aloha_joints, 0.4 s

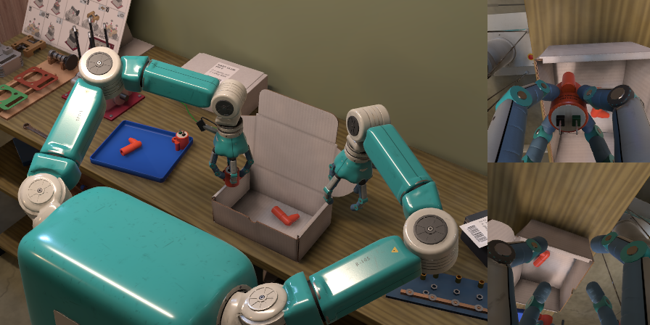R joints 100 64 -70 96 113 -92 -98, 476 -205 201, -1 17 -99, -91 41 8, 60, tips 0 -37 123, 37 0 123, 0 36 123, -37 0 123. L joints 116 43 -91 96 117 -79 -67, 445 77 152, -1 -1 -100, 75 66 -2, 29, tips 0 21 123, 21 0 123, 0 -22 123, -21 0 123. Torso joints 326. Base. Camera -624 -695 1296, 63 43 -64, 56 -83 -1
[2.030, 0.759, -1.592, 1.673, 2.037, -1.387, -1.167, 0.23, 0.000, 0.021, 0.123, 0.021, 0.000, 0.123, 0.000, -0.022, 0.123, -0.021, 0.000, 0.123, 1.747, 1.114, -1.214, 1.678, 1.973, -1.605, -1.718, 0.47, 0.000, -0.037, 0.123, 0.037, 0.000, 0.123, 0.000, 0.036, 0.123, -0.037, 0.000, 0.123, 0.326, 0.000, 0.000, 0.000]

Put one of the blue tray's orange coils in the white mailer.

[2.032, 0.622, -1.569, 1.543, 2.038, -1.406, -1.150, 0.11, 0.000, 0.002, 0.113, -0.005, 0.001, 0.109, 0.000, 0.003, 0.110, 0.006, 0.001, 0.108, 1.746, 1.115, -1.214, 1.679, 1.973, -1.605, -1.719, 0.47, 0.000, -0.036, 0.123, 0.037, 0.000, 0.123, 0.000, 0.036, 0.123, -0.036, 0.000, 0.123, 0.326, 0.000, 0.000, -0.001]
